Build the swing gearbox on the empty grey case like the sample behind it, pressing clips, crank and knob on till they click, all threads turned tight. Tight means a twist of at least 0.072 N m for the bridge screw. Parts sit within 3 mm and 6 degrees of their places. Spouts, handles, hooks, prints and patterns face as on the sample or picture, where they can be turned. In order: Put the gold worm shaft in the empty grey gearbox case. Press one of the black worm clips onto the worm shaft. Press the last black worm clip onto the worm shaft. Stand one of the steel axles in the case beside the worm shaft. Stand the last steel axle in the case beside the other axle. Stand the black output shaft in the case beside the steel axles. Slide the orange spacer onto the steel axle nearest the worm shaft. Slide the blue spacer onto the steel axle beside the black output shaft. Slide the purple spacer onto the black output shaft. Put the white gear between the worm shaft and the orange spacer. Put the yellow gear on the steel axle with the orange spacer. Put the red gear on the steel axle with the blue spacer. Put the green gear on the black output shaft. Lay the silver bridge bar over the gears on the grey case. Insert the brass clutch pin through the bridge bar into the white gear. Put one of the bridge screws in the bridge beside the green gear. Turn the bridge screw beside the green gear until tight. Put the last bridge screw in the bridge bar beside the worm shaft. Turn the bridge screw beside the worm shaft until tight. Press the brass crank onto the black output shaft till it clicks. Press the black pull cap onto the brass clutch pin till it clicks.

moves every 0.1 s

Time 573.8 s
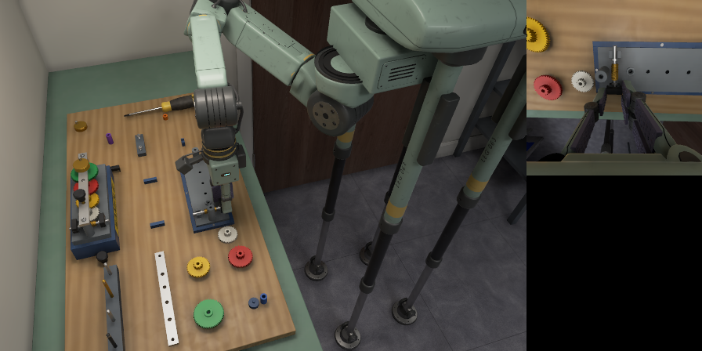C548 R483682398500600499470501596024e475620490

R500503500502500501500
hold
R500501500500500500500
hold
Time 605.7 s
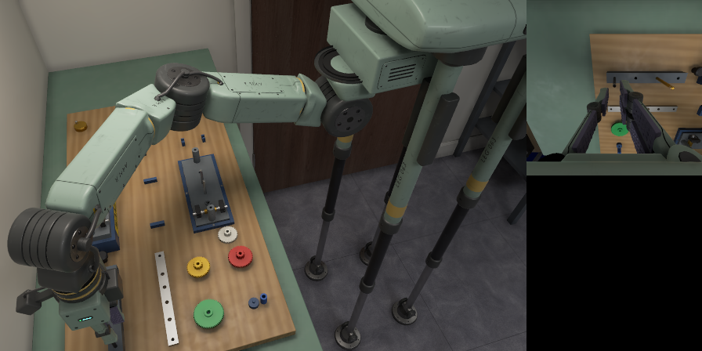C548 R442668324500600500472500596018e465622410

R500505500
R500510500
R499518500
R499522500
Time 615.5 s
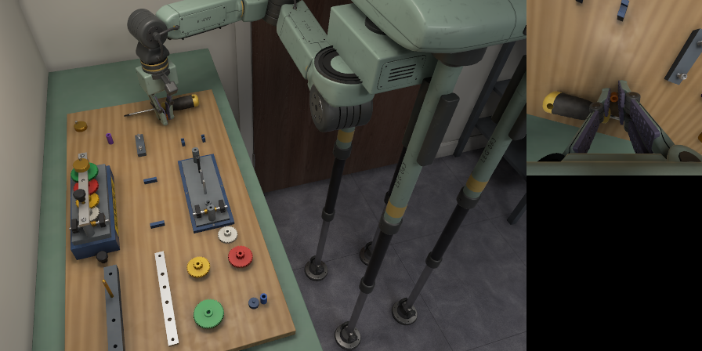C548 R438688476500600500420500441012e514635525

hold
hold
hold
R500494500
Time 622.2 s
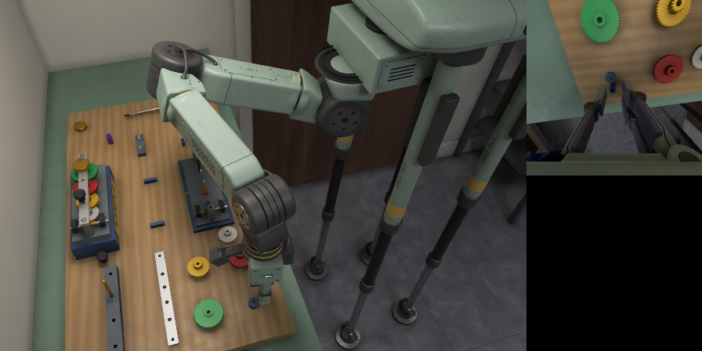C548 R503681347500600501488499599025e461621427

R500502498499502500500
hold
R500500500
R500501500
R500504500
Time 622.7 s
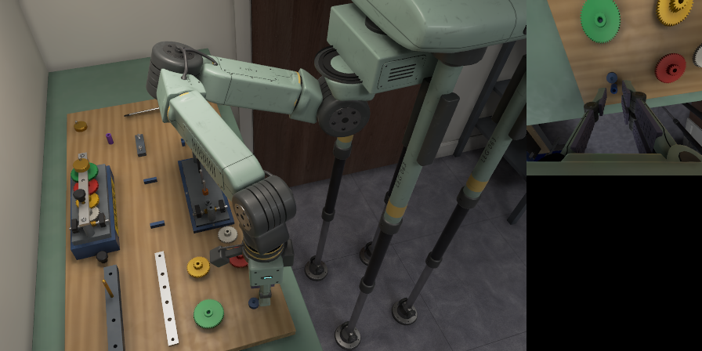C548 R503681347500600500489500599025e461621426

R500508500
R500510500
R500510500
R500506500
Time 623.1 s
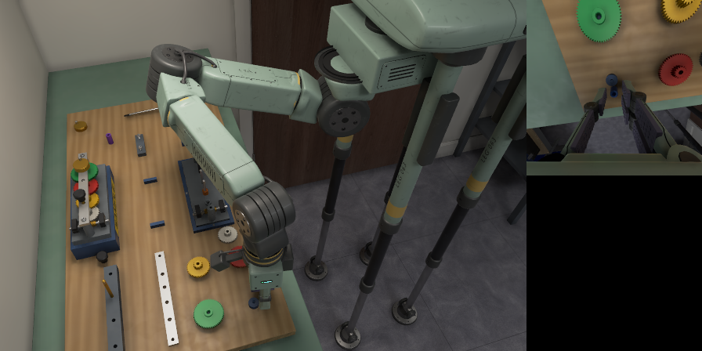C548 R503685346500600500489500599025e460623426

R500503500500500500475
hold
hold
hold
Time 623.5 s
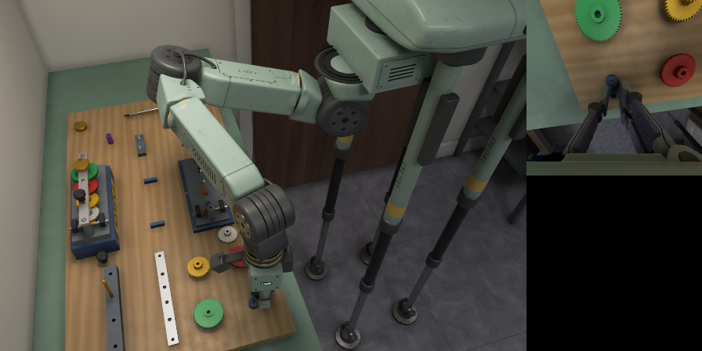C548 R503686347500600500489500599012e460623426

hold
hold
hold
hold
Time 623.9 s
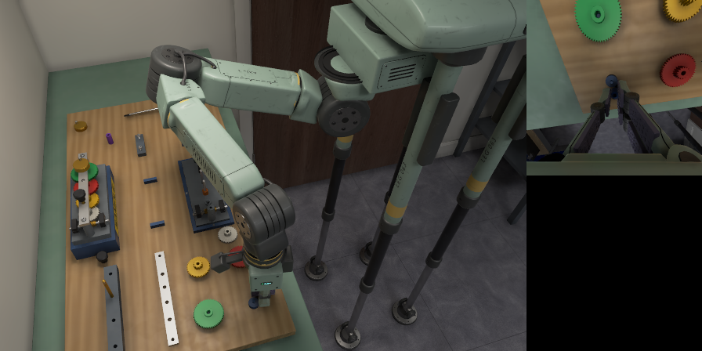C548 R503686347500600500489500599010e460623426

R500499500
R500494500
R500486501
R497473505500497500500
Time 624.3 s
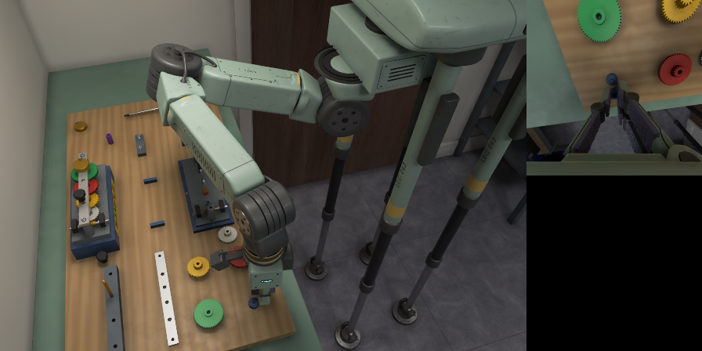C548 R503683347500600500489500599009e461622426

R494464512500494500500
R488462525500488500500
R483469536500482500500e497501539
R477481547500477500500e495513548
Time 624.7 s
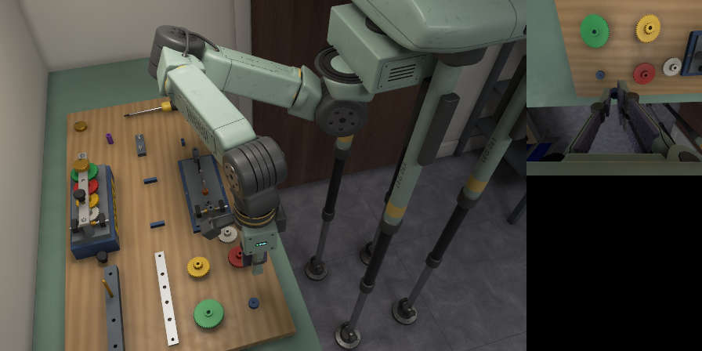C548 R499668356500600499472501596009e461618438

R474492554501474500500e495522555
R471498558501471500500e503515565
R472500557501471500500e511508566
R472501559501471500500e519504569
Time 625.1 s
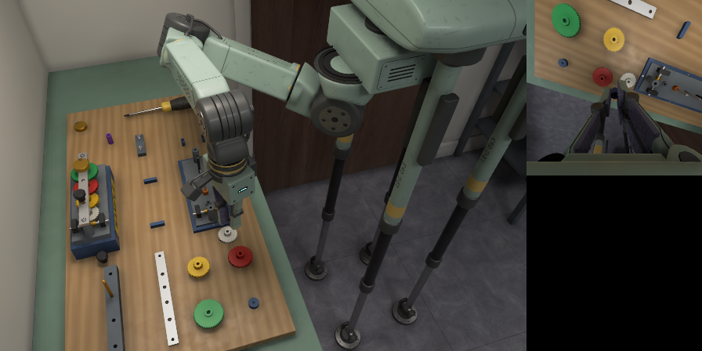C548 R489666376500600499442501581009e461625464

R472501559501471500500e526502568
R472501559501471500500e533499565
R474501556501472501500e537498559
R476503551500475501500e537500551
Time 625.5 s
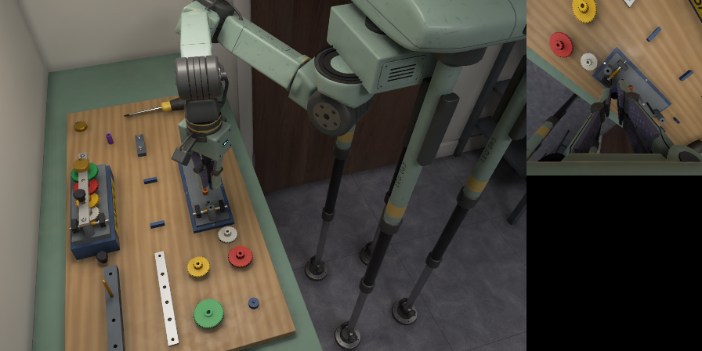C548 R475666403500600499411500546009e474626491

R479505543500479500500e534499540
R485508529501485500500e522501524
R491510518501490500500e512506515
R496507508
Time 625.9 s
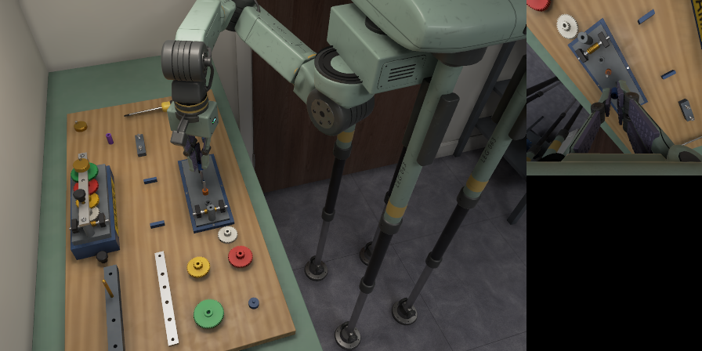C548 R469669416500600499403500524009e484627504

hold
hold
hold
hold
